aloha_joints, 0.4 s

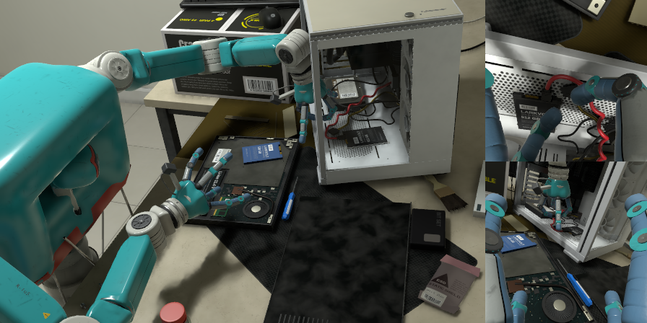R joints 65 26 -79 115 145 33 32, 386 150 147, 38 92 5, 82 -31 -48, 126, tips 0 -73 123, 72 0 123, 0 72 123, -72 0 123. L joints 38 68 -14 96 65 -98 10, 506 485 84, 21 8 -98, -96 20 -19, 17, tips 0 15 111, 94 0 111, 0 -15 111, -94 0 110. Torso joints 276. Camera 906 -751 936, -37 72 -59, 92 36 -14
[0.665, 1.190, -0.247, 1.677, 1.139, -1.717, 0.168, 0.13, 0.000, 0.015, 0.111, 0.094, 0.000, 0.111, 0.000, -0.015, 0.111, -0.094, 0.000, 0.110, 1.128, 0.448, -1.382, 2.009, 2.529, 0.584, 0.560, 1.00, 0.000, -0.073, 0.123, 0.072, 0.000, 0.123, 0.000, 0.072, 0.123, -0.072, 0.000, 0.123, 0.276]

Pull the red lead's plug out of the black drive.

[0.652, 1.156, -0.206, 1.693, 1.112, -1.746, 0.466, 0.13, 0.000, 0.015, 0.111, 0.097, 0.000, 0.108, 0.000, -0.016, 0.111, -0.096, 0.000, 0.108, 1.128, 0.448, -1.382, 2.009, 2.529, 0.585, 0.560, 1.00, 0.000, -0.073, 0.123, 0.072, 0.000, 0.123, 0.000, 0.072, 0.123, -0.072, 0.000, 0.123, 0.276]
